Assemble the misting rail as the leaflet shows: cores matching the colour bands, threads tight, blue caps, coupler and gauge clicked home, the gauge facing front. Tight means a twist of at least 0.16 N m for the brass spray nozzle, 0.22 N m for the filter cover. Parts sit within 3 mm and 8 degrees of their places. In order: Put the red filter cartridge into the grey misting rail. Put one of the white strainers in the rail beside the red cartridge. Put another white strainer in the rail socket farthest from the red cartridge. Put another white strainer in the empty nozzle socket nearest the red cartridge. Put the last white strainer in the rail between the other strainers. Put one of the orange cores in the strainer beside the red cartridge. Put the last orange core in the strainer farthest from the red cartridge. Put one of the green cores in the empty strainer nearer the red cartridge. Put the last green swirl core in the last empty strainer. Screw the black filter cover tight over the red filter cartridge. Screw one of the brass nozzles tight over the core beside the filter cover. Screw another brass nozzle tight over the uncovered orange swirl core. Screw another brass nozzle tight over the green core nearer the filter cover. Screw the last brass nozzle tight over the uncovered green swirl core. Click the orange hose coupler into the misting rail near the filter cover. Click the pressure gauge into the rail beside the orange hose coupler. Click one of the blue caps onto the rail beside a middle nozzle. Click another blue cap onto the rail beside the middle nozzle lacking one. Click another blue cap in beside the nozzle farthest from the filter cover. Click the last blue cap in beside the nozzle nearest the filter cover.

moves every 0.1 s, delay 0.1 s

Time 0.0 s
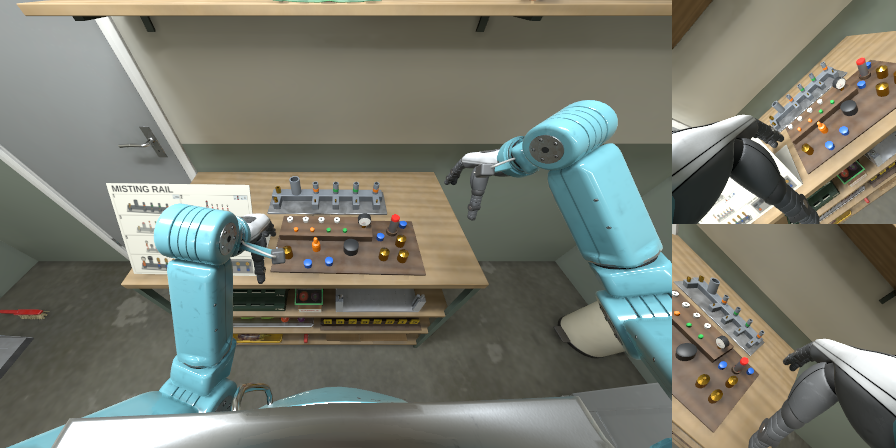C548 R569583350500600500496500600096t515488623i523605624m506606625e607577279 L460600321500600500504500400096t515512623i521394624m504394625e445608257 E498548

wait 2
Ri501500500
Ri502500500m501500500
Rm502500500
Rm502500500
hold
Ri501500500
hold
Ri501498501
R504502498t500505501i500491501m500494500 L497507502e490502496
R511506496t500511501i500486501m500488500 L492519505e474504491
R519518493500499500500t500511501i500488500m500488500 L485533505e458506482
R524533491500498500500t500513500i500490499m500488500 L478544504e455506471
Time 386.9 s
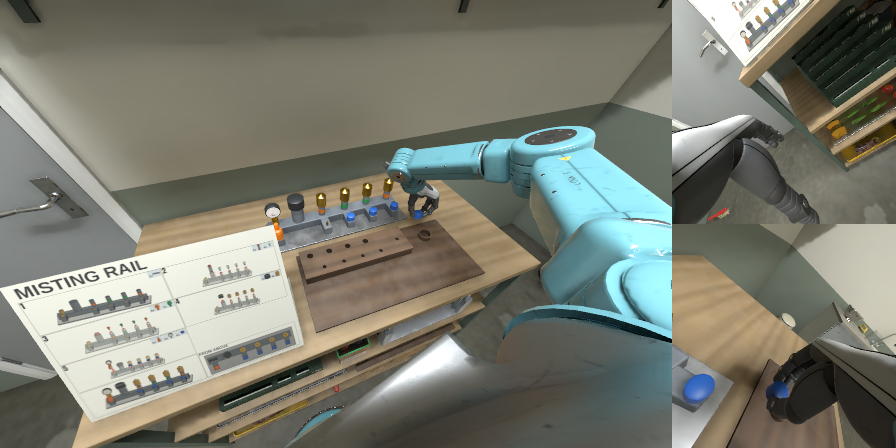C545 R563623389500600500598500522020t515529624i524563625m506564625e582545332 L399668205500600500550500413096t515512623i521394624m504394625e434571136 E470546

R443489497500491500500
R442492497500490500500i499493498m500494497
R441494497500490500500t501514496m500493497e463498510
R442496496499490500500e461498508
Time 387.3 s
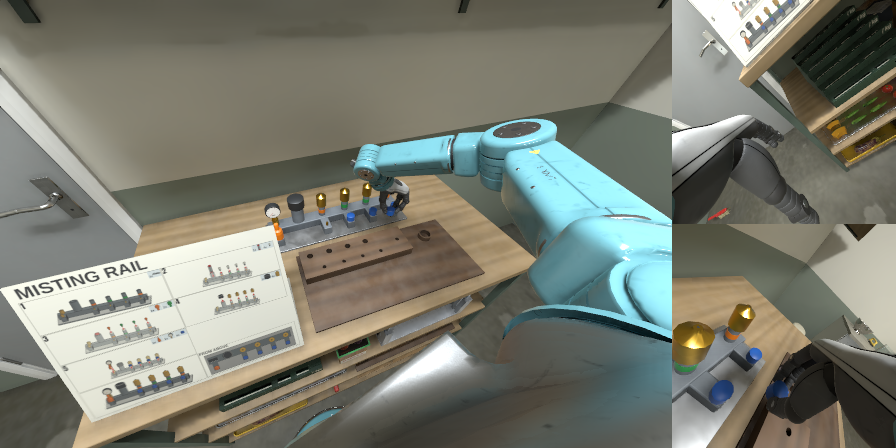C545 R542619388500600501594500533020t515529624i524563625m506564625e570544336 L399668205500600500550500413096t515512623i521394624m504394625e434572136 E470546

R442497497499490500500e459501506
R442500496500491500500e457504503
R442503496500491501500e455505501
R442505497500492501500
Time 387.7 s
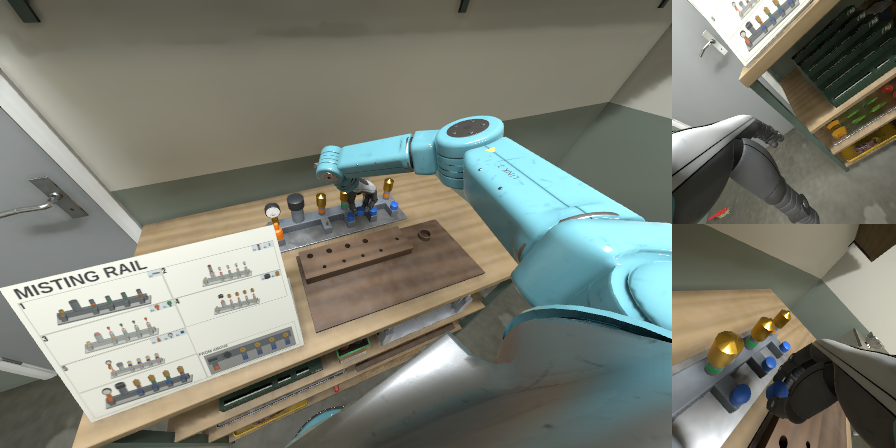C545 R514618386500600500588500548019t515529624i524563625m507564625e552544338 L399668205500600500550500413096t515512623i521394624m504394625e434571136 E470546

R444507497500493500500
R455511497501495500500
R469513498501496500500
R485512499
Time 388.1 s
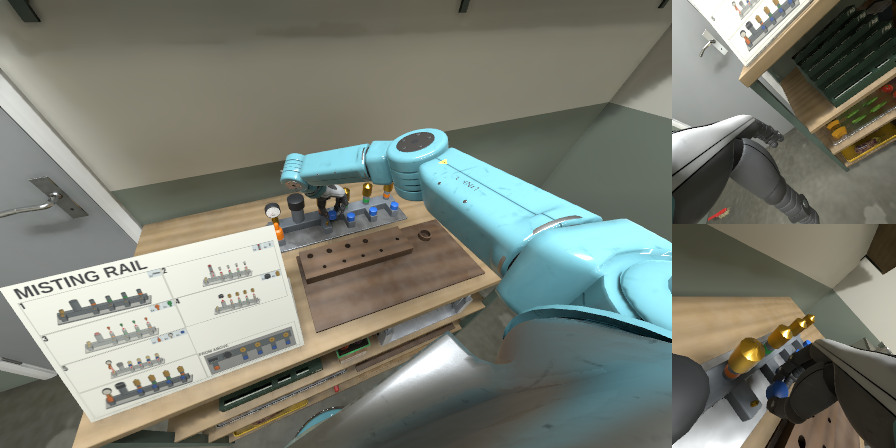C545 R494621385500600500583500555019t515529624i524563625m507564625e533548336 L399668205500600500550500413096t515512623i521394624m504394625e435571136 E470546

R495507500
R500504500500500501500
hold
hold
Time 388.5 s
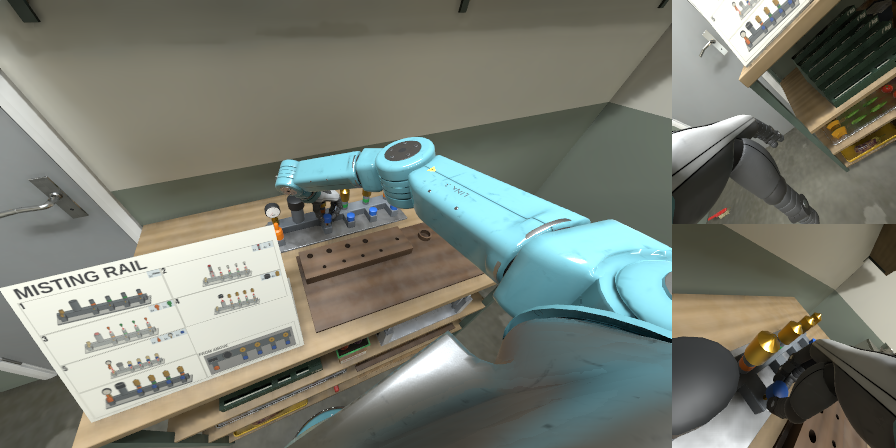C545 R491624384500600500583500556019t515529624i524563625m507564625e528551334 L399668205500600500550500413096t515512623i521394624m504394625e434571136 E470546

hold
R499502501500500498500
R499505501499500497500
R499508501
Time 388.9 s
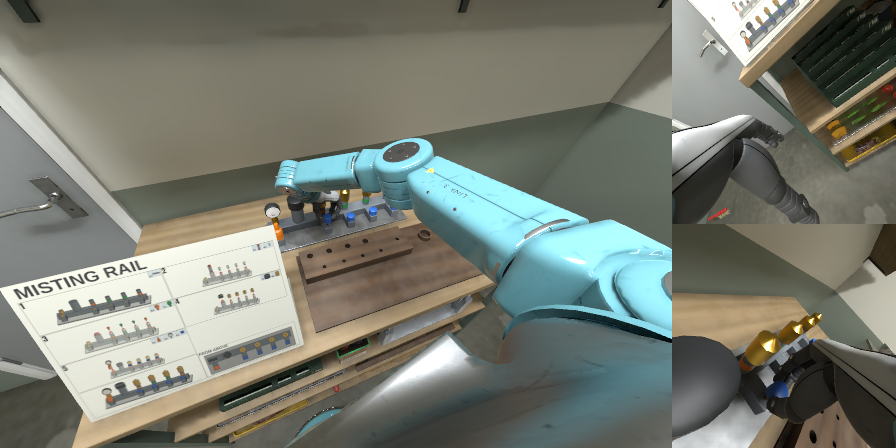C545 R491625385501600500582499557019t515529624i524563625m507564625e528551334 L399668205500600500550500413096t515512623i521394624m504394625e434571136 E470546

R500508501
R501506500
hold
hold
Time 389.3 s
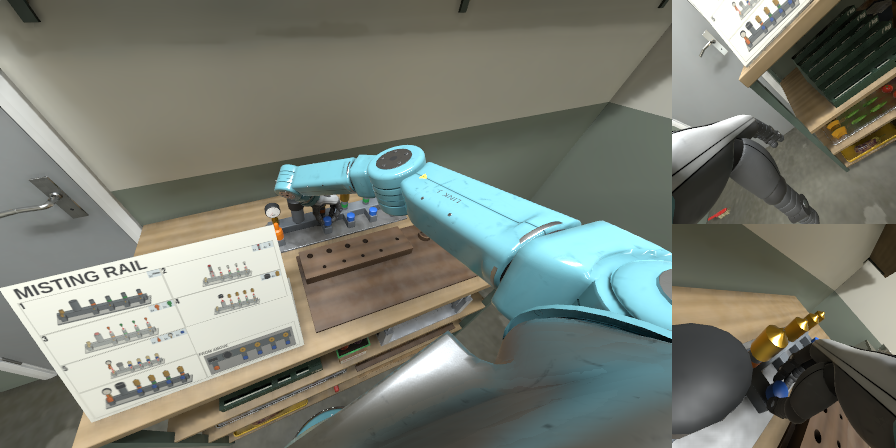C545 R491627385502600499582499557019t515529624i524563625m507564625e525553332 L399668205500600500550500413096t515512623i521394624m504394625e434571136 E470546

hold
R501504500t501519494i498490497m499491497
R501507500t502520493m499491496
R501506500t502521493i498489497m499490496
R501504500
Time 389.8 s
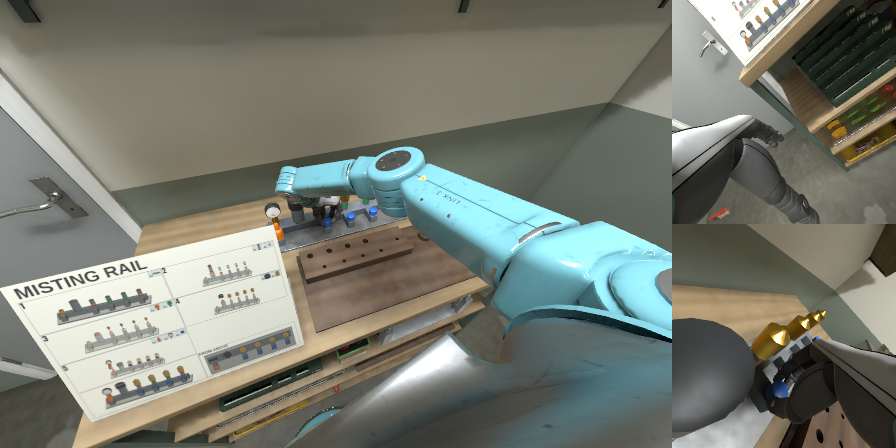C545 R491628385502600499582499557019t515529624i524562625m506563625e525554332 L399668205500600500550500413096t515512623i521394624m504394625e434571136 E470546

R501505500
R500509500
R500510500
hold
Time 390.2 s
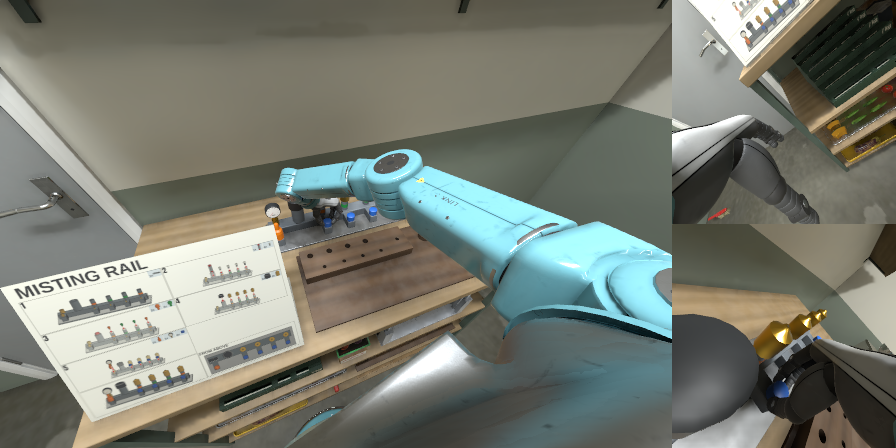C545 R491630385502600500583498556018t515529624i523562625m506563624e524555332 L399668205500600500550500413096t515512623i521394624m504394625e434571136 E470546

R501503499
R501498499
R501497500
R501496500
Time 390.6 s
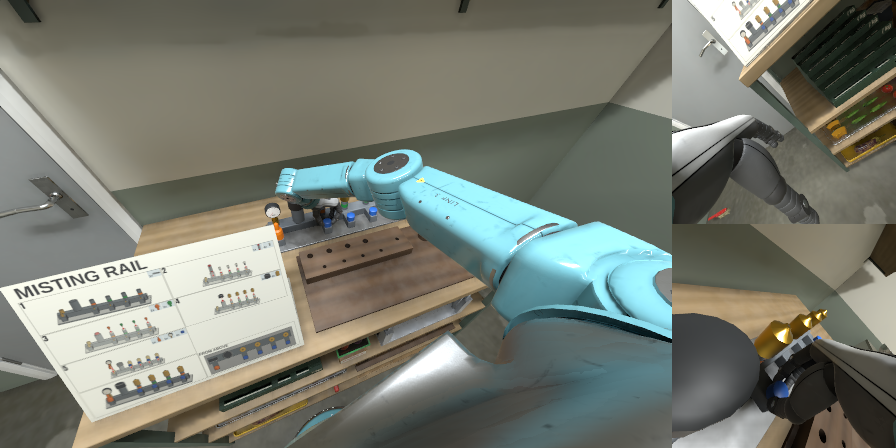C545 R491629385502600499583499556019t515529624i524562625m506563625e525555332 L399668204500600500550500413096t515512623i521394624m504394625e434571136 E470546

hold
R501496500
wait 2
R501498500t500511497i499494498m500495498
R501499500t499500500i500499500m500499500
R501500500t500499500i500501500m500501500
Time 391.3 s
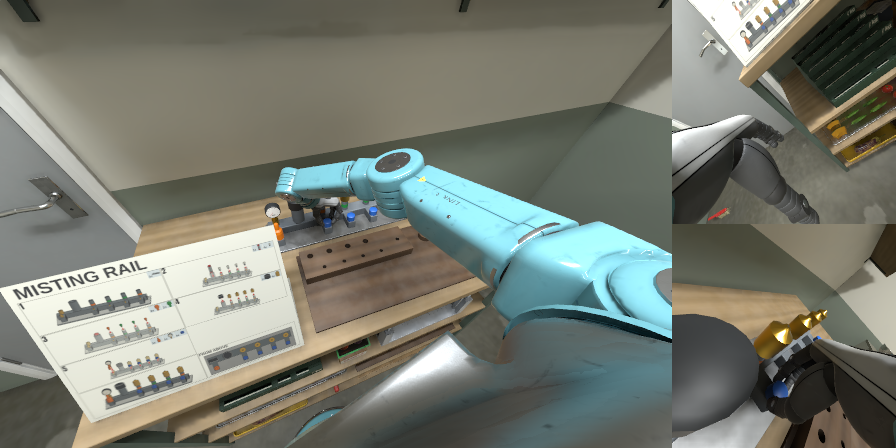C546 R491629385502600499582499557019t516529624i524562625m506563625e525555332 L399668204500600500550500413096t515512623i521394624m504394625e434571135 E470546

R500498500t500499500i500502500m500502500
R500490499t500499500i500503500m500503500
R500479500t500498500i500503500m500503500e506484506
R500469500t500494500i500508500m500506500e508478507
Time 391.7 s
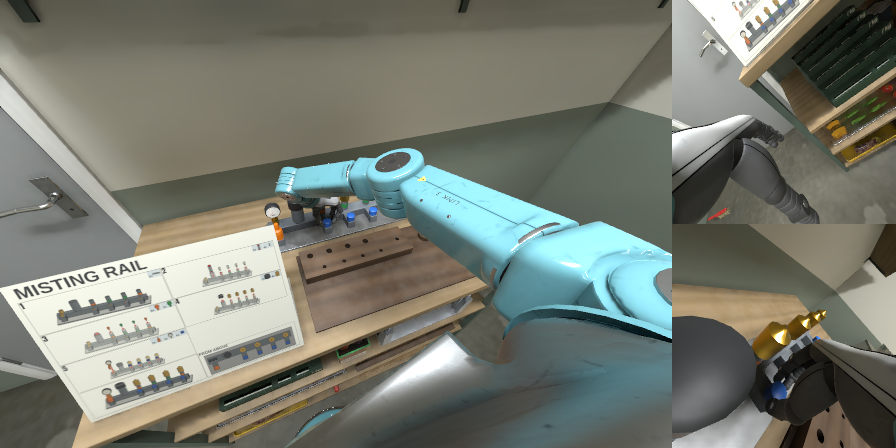C545 R491629385502600499583499556024t516526624i524564626m506565625e525554332 L399668204500600500550500413096t515512623i521394624m504394625e434571136 E470546

R500464500t500496500e509477506
R500461500i500505500m500504500e509477505
R500461500m500502500e508478504
R500461500e506478503
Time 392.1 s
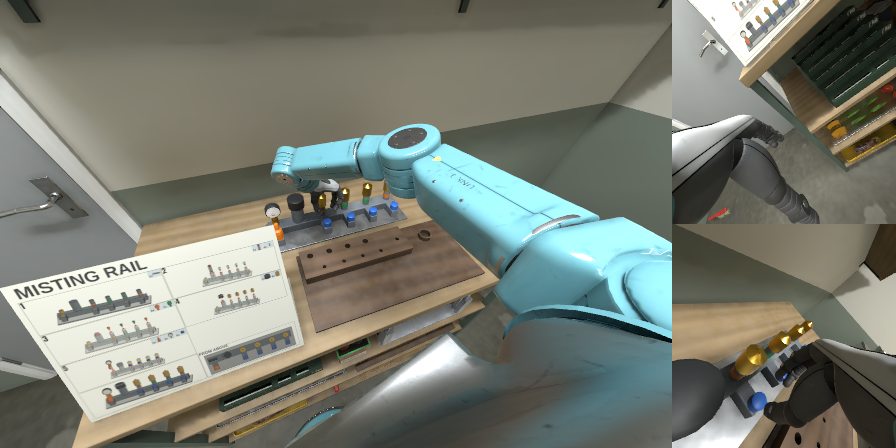C545 R491616385502600499583499556034t515521624i524572626m506570625e529545335 L399668205500600500550500413096t515512623i521394624m504394625e434571136 E470546

R500462500
R500466500
R500474500
R500486500
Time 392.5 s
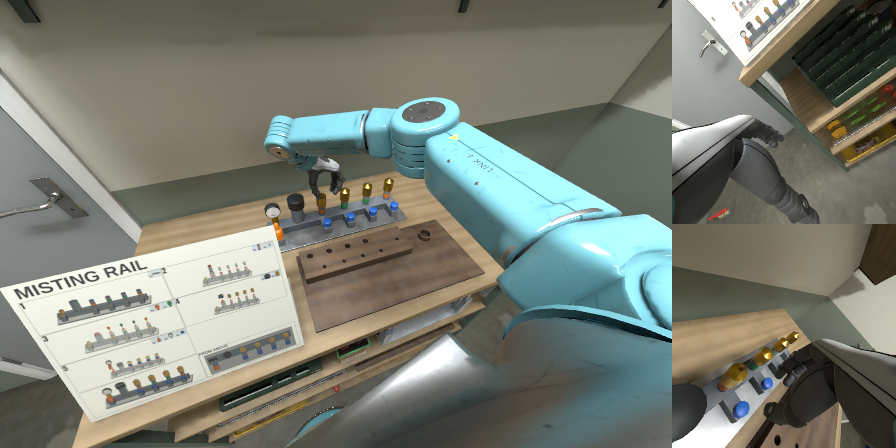C545 R491598385502600499583499556036t515521624i524572626m506572625e532536336 L399668205500600500550500413096t515512623i521394624m504394625e434571136 E470546

hold
hold
hold
hold
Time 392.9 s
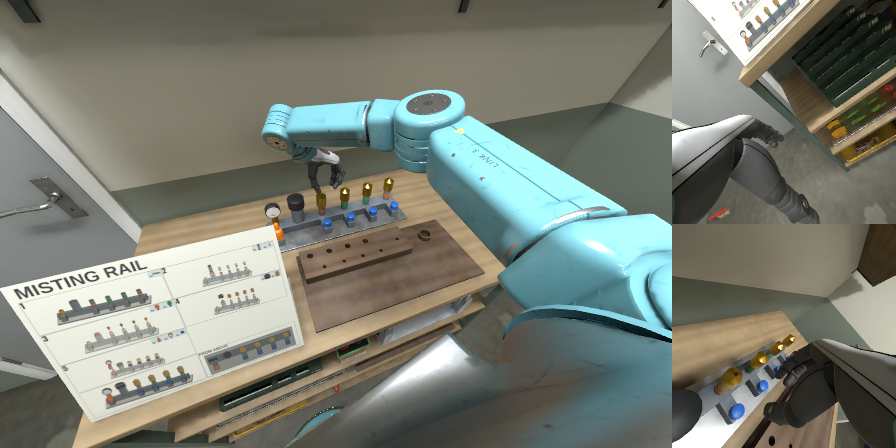C545 R491594385502600499583499556036t515521624i524572626m506572625e532534336 L399668205500600500550500413096t515512623i521394624m504394625e434571136 E470546

hold
hold
hold
hold
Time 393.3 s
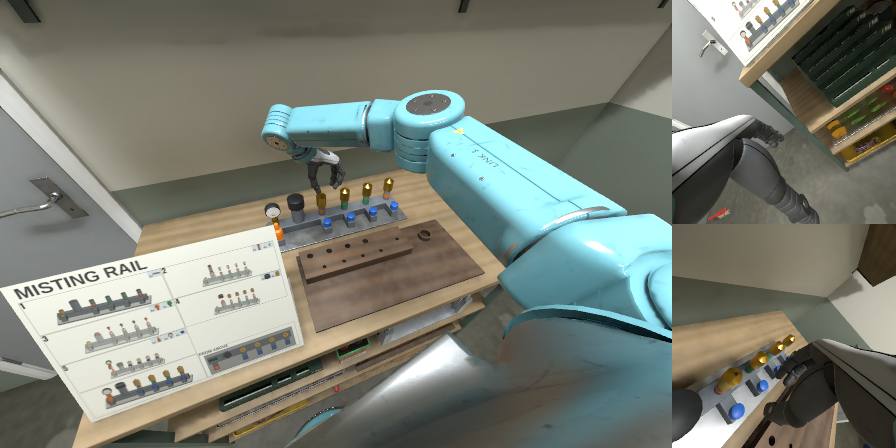C545 R491594385502600499583499556036t515521624i524572626m506572625e532534336 L399668205500600500550500413096t515512623i521394624m504394625e434571136 E470546

hold
hold
hold
hold
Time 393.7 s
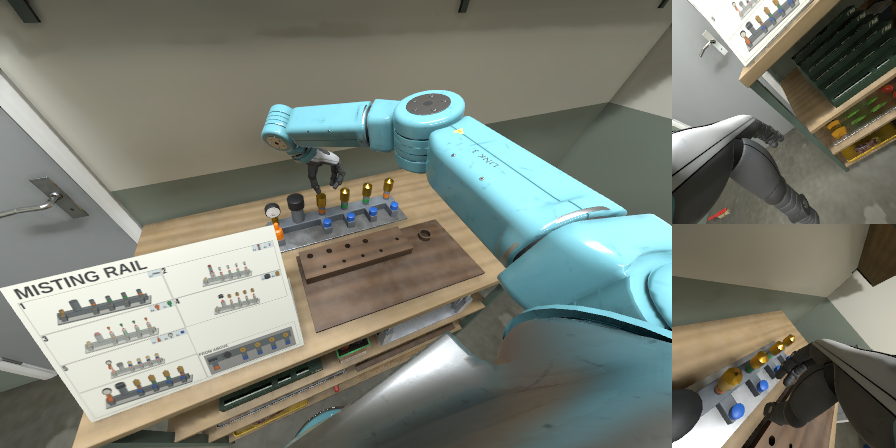C545 R491594385502600499583499556036t515521624i524572626m506572625e532534336 L399668205500600500550500413096t515512623i521394624m504394625e434571136 E470546

done
